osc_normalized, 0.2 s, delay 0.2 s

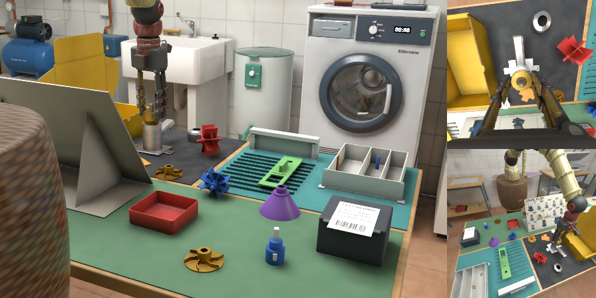R 811 -35 123, 2 0 -100, -27 -96 0, 48. Base. Camera -450 -507 491, 92 19 -34, 21 -98 2

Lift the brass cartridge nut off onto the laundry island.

[-0.013, -0.019, 0.184, -0.001, 0.000, -0.062, 0.42, 0.000, 0.000, 0.000]
